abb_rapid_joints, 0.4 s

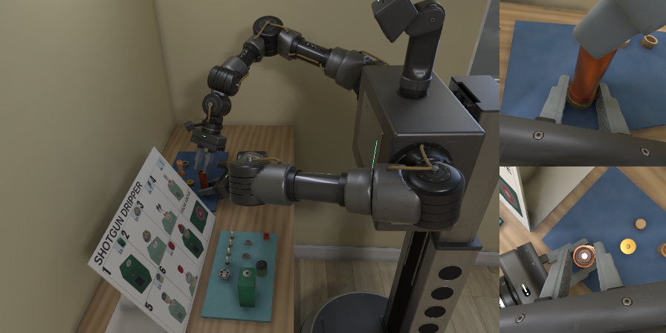R joints 107 35 -119 101 -42 4 -76, 603 -172 112, 27 38 -88, 81 -58 0, 28. L joints 82 -15 -116 78 -39 -62 -31, 599 -171 28, 84 -28 -47, -32 -95 -1, 33. Torso joints 724. Base. Camera 363 850 854, 7 -81 -58, -100 -5 -4
T_ROB_R: MoveAbsJ [107.0,34.9,-118.6,101.3,-41.7,4.0,-76.3], vmax, fine, tool0;
T_ROB_R: g_MoveTo 28.1;
T_ROB_L: MoveAbsJ [81.6,-15.3,-116.1,77.9,-38.5,-61.9,-30.8], vmax, fine, tool0;
T_ROB_L: g_MoveTo 32.8;
Set_torso [724.3];
Set_base [0.0,0.0,0.0];

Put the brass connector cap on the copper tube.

T_ROB_R: MoveAbsJ [108.0,34.2,-117.9,100.8,-44.0,4.7,-71.5], vmax, fine, tool0;
T_ROB_R: g_MoveTo 31.1;
T_ROB_L: MoveAbsJ [81.7,-15.3,-116.1,77.9,-38.4,-61.8,-30.8], vmax, fine, tool0;
T_ROB_L: g_MoveTo 29.0;
